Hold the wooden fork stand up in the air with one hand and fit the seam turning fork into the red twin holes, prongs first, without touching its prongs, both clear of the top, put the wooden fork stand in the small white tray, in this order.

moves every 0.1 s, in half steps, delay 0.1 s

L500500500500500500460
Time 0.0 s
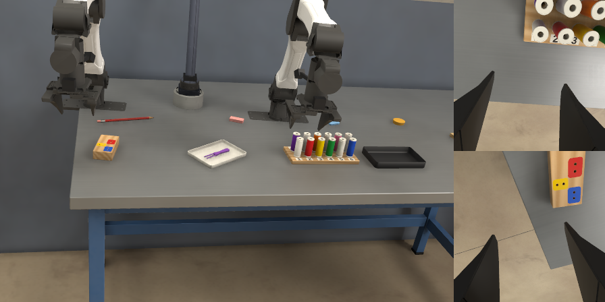C528 R418645562501600499600499507075 L566645573499600499600501508075

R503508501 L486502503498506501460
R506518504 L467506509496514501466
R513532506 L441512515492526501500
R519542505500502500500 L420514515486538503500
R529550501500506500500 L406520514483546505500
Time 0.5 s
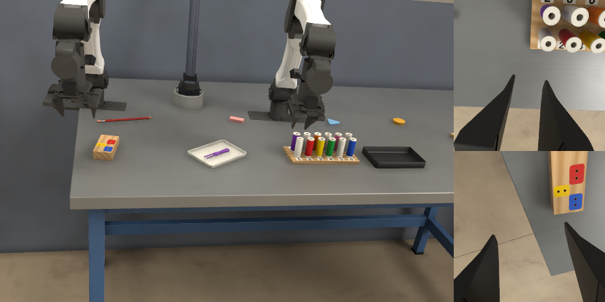C528 R419649564501600502600499508075 L558646576499600499600501499032

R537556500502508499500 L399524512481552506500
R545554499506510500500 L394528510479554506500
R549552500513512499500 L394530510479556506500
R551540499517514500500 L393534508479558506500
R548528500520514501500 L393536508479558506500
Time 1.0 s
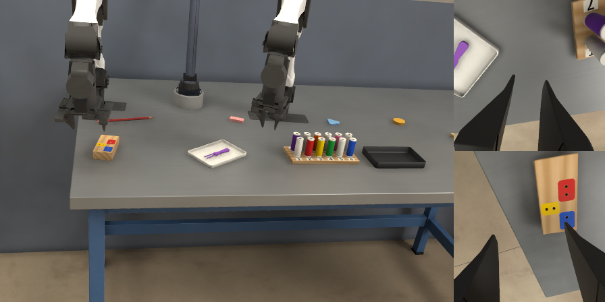C528 R425657565500600508600499506075 L541651582495600493595502470032

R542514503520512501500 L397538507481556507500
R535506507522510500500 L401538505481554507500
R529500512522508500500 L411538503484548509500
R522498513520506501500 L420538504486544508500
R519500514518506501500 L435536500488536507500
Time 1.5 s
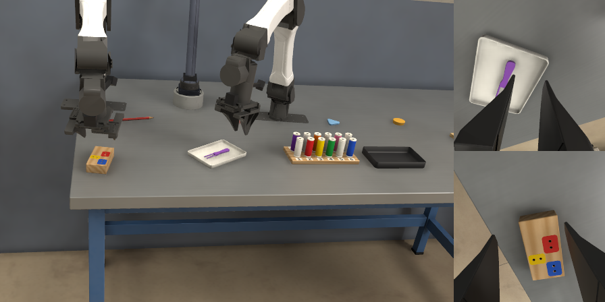C528 R433661564500598518600500501075 L522659586489599488578501438032

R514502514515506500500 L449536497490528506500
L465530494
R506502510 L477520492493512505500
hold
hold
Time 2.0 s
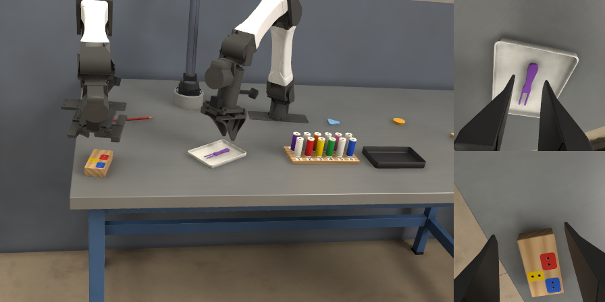C528 R434661565500597523600500500075 L516664587486598486571500429032

R504502499502502499500
R501508471492500501500 L492506486
R499514438482498503500 L491510478499502503500
R498520415475496502500 L490518476498502505500
R497524402471496503500 L492522480498504505500
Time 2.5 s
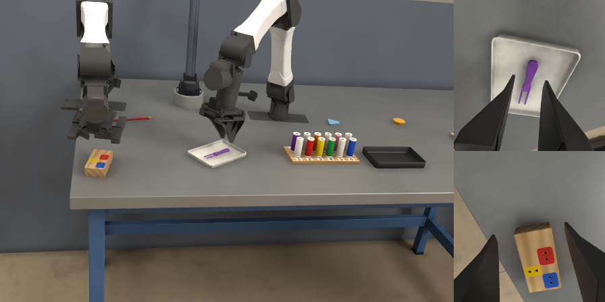C528 R434662559500598518600500500075 L515665585485598485571500429032

R497528402474496504500 L492526486498504505500
R496528409477496503500 L493528488498504505500
R495530422482498503500 L492526490
R494532438486498503500 L494524490
R495534455 L493520492
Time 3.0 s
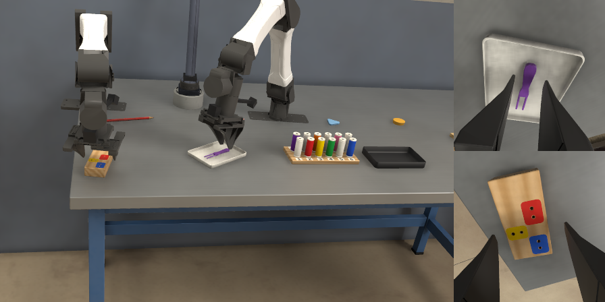C528 R435667543499600504600501500075 L515669584484598485570501429032

R496534467 L494518491
R496532480 L495514493
R496528489 L496512495
R496522495499496503500
hold
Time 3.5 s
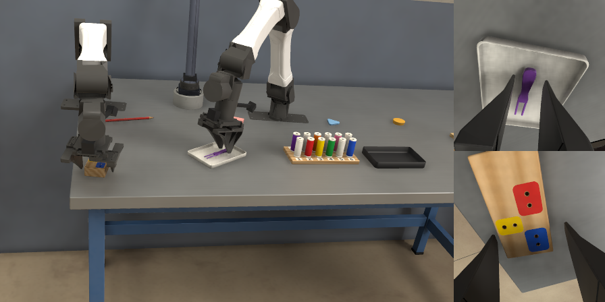C528 R435671540499600503600501500075 L514671583483597485570501429032

R496510495
hold
hold
R494502491498498501500 L498500501499504503500
R493498488496498501460 L499496503499504503468
R493498488496498501460 L499494503
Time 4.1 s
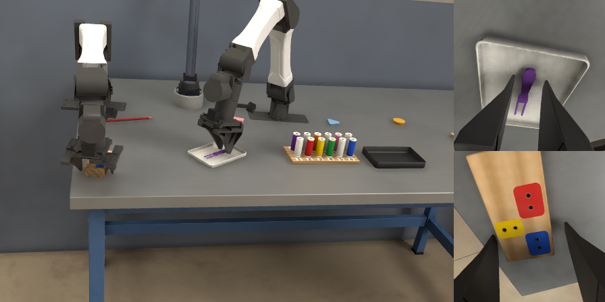C528 R435673540498600503600502501075 L514672583483597485570501429032

R493498492498498501460 L499494503499502503500
R494502496498498501460
R496500500500498500490 L498494501
R499492503500498500490 L494478502502498506500
R502482506500500500490 L490458502507492508500
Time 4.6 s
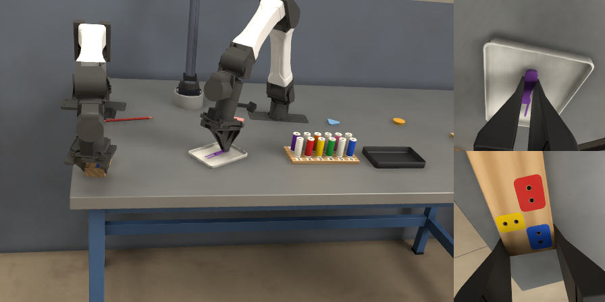C528 R434672538499600501600501501050 L514671583482597484570501428012

R504472509 L482442503515484511500
R507462512497502499500 L478440509525474514500
R510456520497504497500 L476450520535468516500
R517454527497506497500 L477462529542464518500
R525456531496510495500 L476466531544460519500
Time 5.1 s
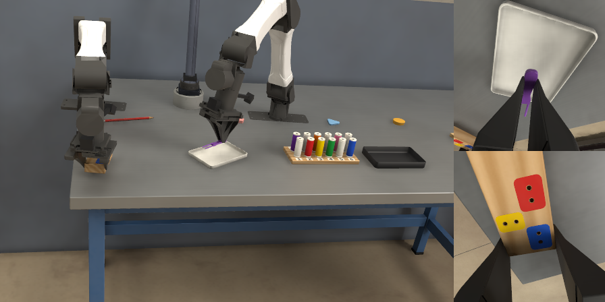C528 R435667540499600499600501501050 L510661580476596487576510436012

R532454532495512493500 L475468529546458518500
R537456533493514492500 L474468528546458518500
R541456531492516490500 L474470526546458518500
R545460532491516488500 L475468523546456518500
R549462530491516488500 L474468521546456518500
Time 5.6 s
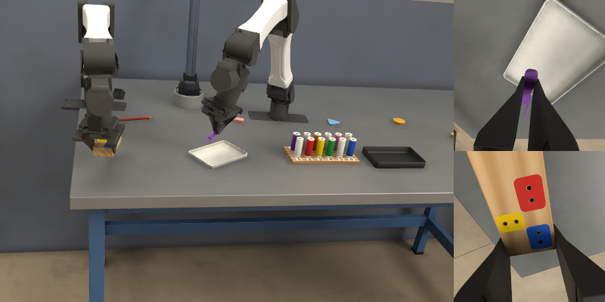C528 R439660546501600497600499497050 L507656581468595500585529456012

R551464531488518487500 L475466519543456517500
R553464530488518487500 L477464518545456516500
R556464532488518487500 L478464515545456516500
R557466529488518487500 L477464513545456516500
R559468528488518486500 L479462513545456514500
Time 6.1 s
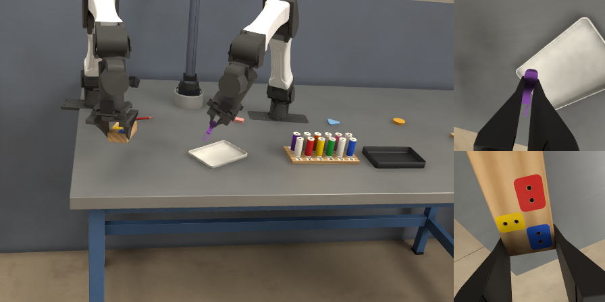C528 R448653554506599491599493489050 L503651582456589512588545489012

R559470528490520485500 L480462510545456514500
R562472525490520485500 L481460507545456514500
R565474521490518485500 L483458505545456514500
R566476521490518487500 L482456503545456514500
R566476521490518487500 L484456502545456514500
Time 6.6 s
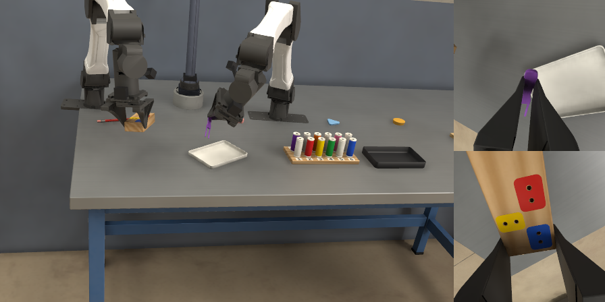C528 R458648560511598485597486482050 L502645582445582519583551521012

R568478520490518487500 L486454501545458514500
R567480516490518487500 L487454501545458514500
R567484512488516487500 L489450500546458514500
R568486507488516487500 L491448499546458514500
R566488504489516489500 L492444497547458516500
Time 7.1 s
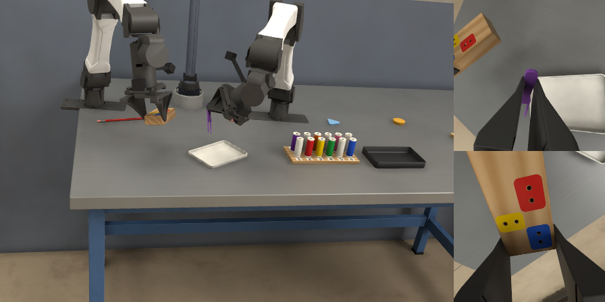C528 R470645565516597480595479477050 L500638581435572522571548551012

R566490499489516489500 L496440495545458516500
R565492495489514489500 L498436494545458516500
R563494490492512490500 L501432493545458516500
R564496487492510490500 L504430494543460515500
R565500485492510490500 L508432493543464515500
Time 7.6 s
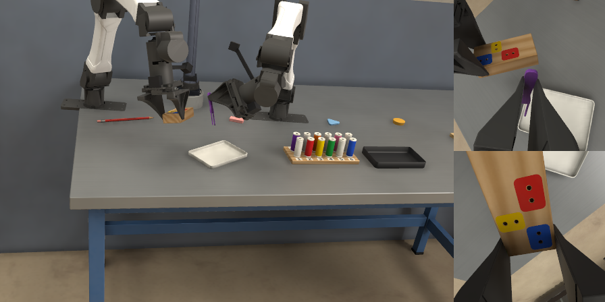C528 R481644567520595475593474474050 L501630580424562521553538576012

R567506480494508491500 L510434492538468513500
R571512474494506491500 L510440492533472513500
R567514469 L508446493526480511500
R555514469497504493500 L507452495521484509500
R538508476 L503464497
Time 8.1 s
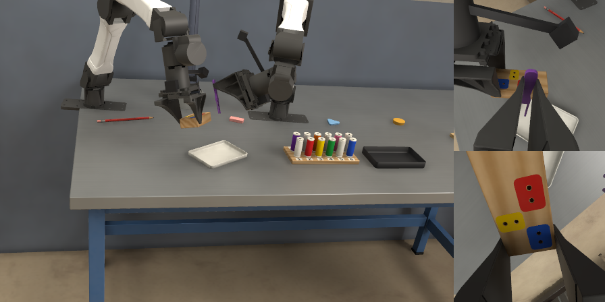C528 R493646564523593473591470473050 L504620578417554518537527589012

hold
hold
hold
L491508499501500504500
L484526498500502504500
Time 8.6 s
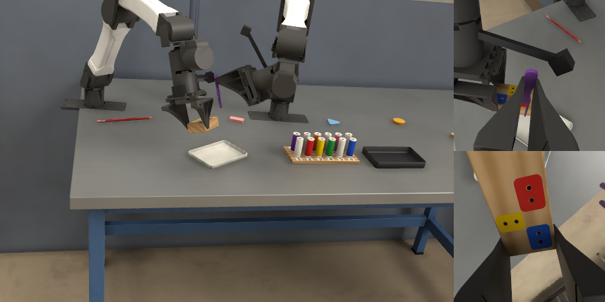C528 R496647563524593472591468473050 L504618578416552518534523591012

L477530501498504505500
L470526501493504505500
L468518502
L468512502
L472508500
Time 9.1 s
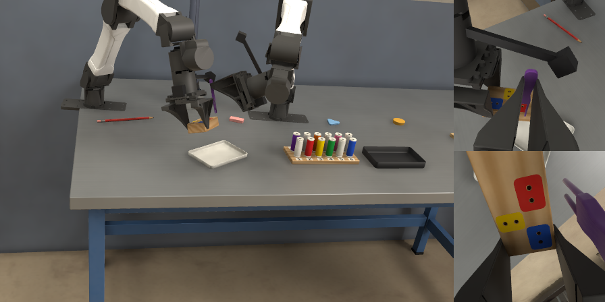C528 R496647563524593472591468473050 L500623580417551520537524590012

L475504497
L479502496
L485500495
hold
hold
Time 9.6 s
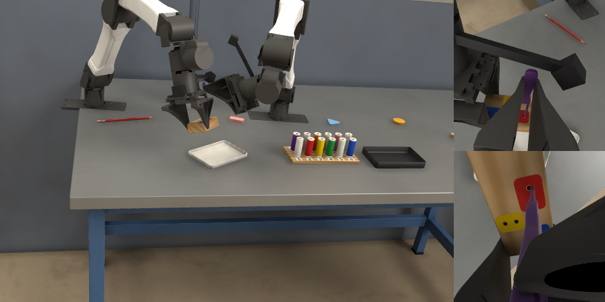C528 R496647563524593472591468473050 L496625580416551520537525590012

hold
hold
L499502496502500506500
L501510493503500507500
L503512490
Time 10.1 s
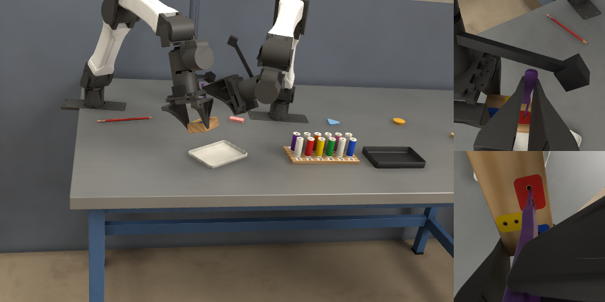C528 R496647563524593472591468473050 L496626580416551519536525590012

L501514491
L501508493500502506500
hold
hold
hold
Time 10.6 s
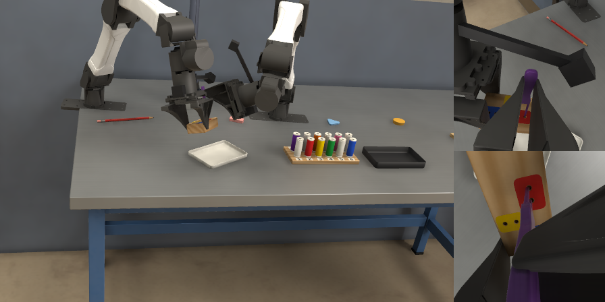C528 R496647562523593472591469473050 L496627578415548520535524590012

L500502500
hold
hold
L502500499
L504500500501502502500
hold
L504500499
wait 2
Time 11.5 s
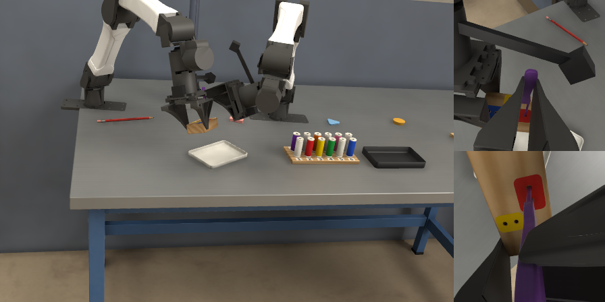C528 R496647562523593471591469472050 L497628578415548521536524590012

L503508497496502501500
L505516496494502502500
L506522493
L506526493494502502500
L503524492
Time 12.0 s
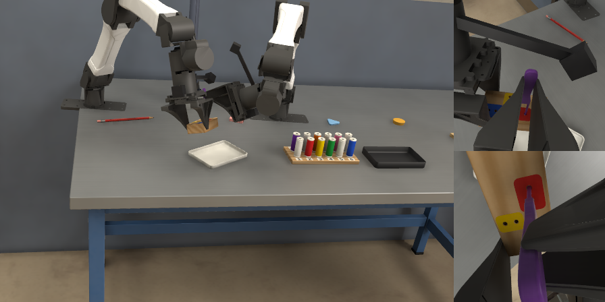C528 R496647562523593471591469472050 L497629578415548521536525590012

L503522492
L503518492
hold
L502510495
hold
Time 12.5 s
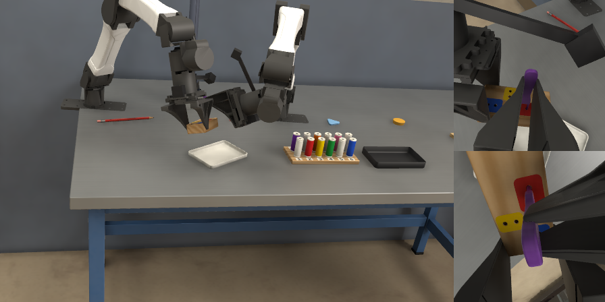C528 R495647562523593471591469472050 L498632577414547521536525590012

hold
L501510497496502500516
hold
hold
hold
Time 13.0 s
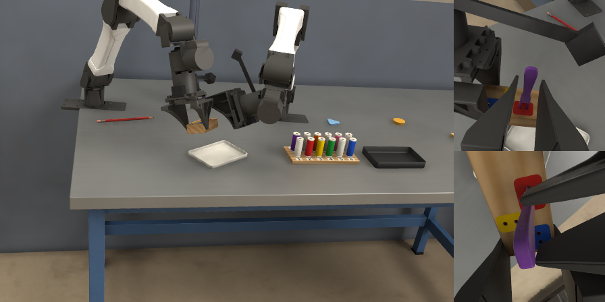C528 R495647562523593471591469472050 L498632577414547521536526590028

L507502497
L516496496
L529488493
L544480491
R509500501503504497500 L555482493499498498500
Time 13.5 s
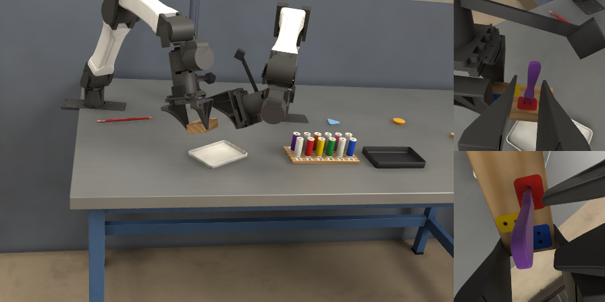C528 R496647562523593471591469472050 L501631574414547519535528589028

R513506506506510500500 L561492497499494496500
R515512511513518501500 L568506498499486496500
R519522520521526504500 L579516494494478496500
R517528526527534509500 L587516485487472494500
R515534531530540511500 L592512472482472492500
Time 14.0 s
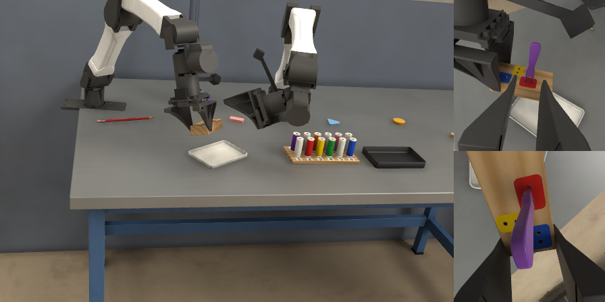C528 R498649563521594474589470466050 L513630573413547512527527592028

R512536534534544514500 L589504464477474490500
R510538537535546516500 L581496461478480489500
R508538536534544514500 L566490467482488488500
R506538536534542514500 L550486474485494489500
R505536535531538513500 L535488484
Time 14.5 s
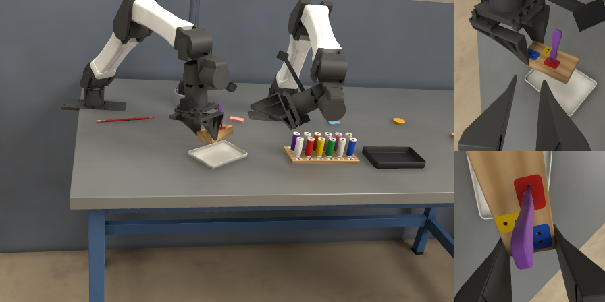C528 R502656568509599488580486442050 L529629566415551491514538592028

R508536531528534510500 L520496496
R507534527523530508500
R505532524519524505500 L504504505501502497500
R505526517
hold
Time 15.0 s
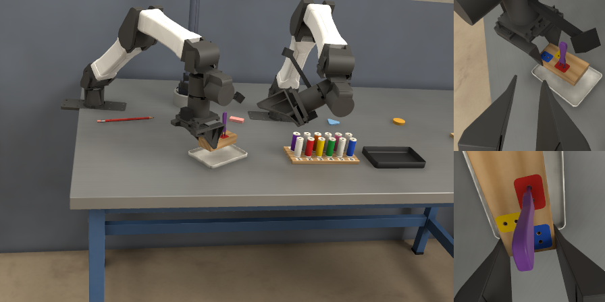C528 R503662571503600499570497429050 L532628565415553490514539591028

hold
hold
hold
R515518505
R522532506500504496500
R522542506
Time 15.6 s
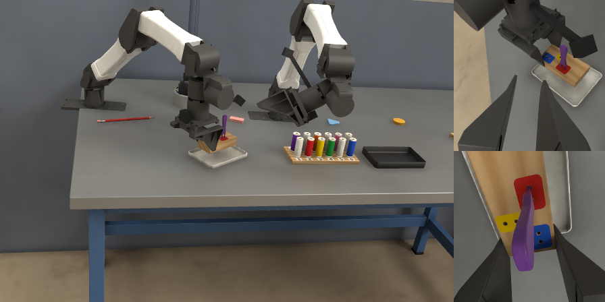C528 R503664572502600501569499428050 L532628565415553490514539591028

R520544503
R518534497
R517526493
hold
R513512495
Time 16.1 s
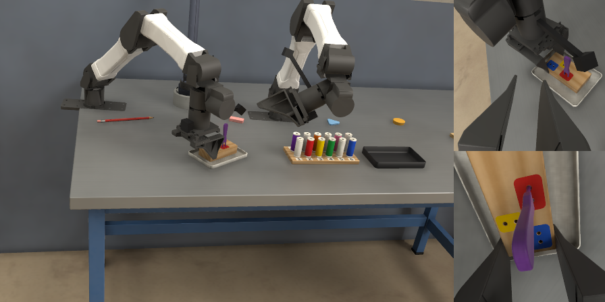C528 R504670573502600501568500427050 L532628565415553490514539591028

hold
hold
R513510495500502494516
hold
hold
R509504496
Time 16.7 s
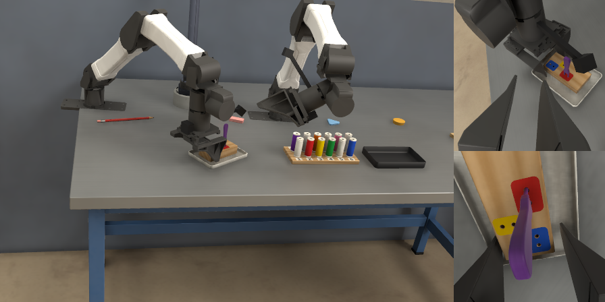C528 R505671573503600501568498427066 L532628565415553490514539591028

R506496498
R501482497499502498500
R498458494499502496500
R489432494499502496500
R483412494498502494500
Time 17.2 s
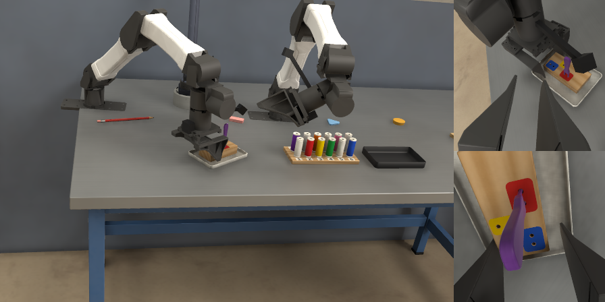C528 R506668571505600499568496427066 L532628565415553490514539591028

R479406496
R477416501501500497500
R479430506
R478448511
hold
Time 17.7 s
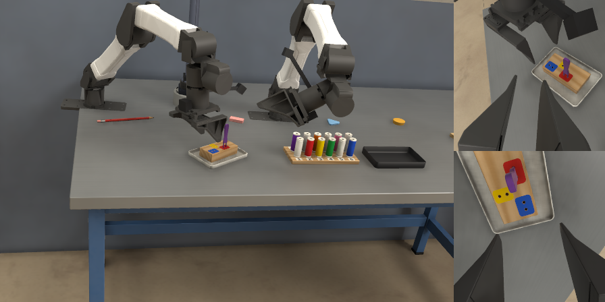C528 R503653568509600496566491426066 L532628565415553490514539591028

hold
R492492512
hold
hold
hold
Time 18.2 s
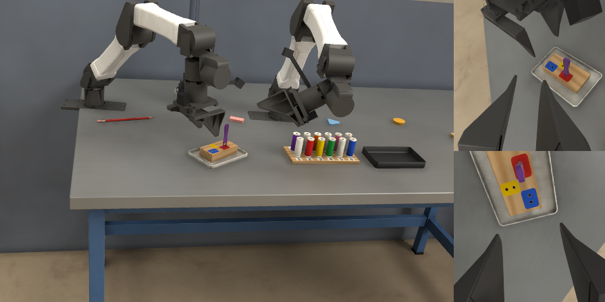C528 R502651570507600497566493426066 L532628565415553490514539591028

hold
hold
hold
hold
hold
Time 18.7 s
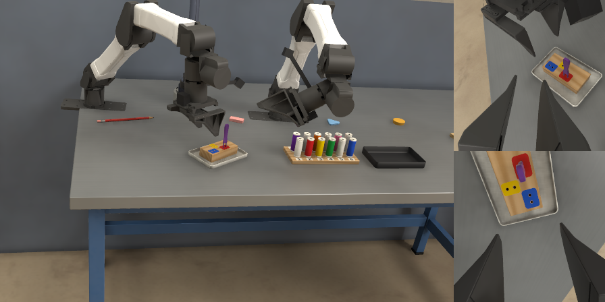C528 R502651570507600497567493426066 L532628565415553490514539591028

hold
hold
hold
hold
hold
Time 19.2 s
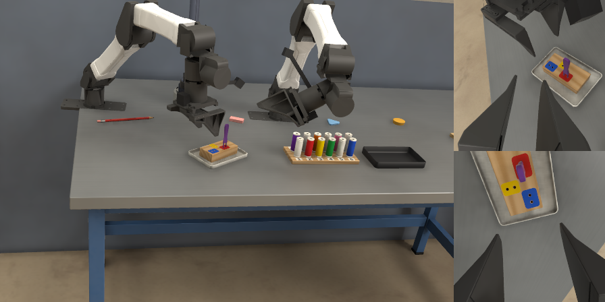C528 R502651570507600497567493426066 L532628565415553490514539591028

done
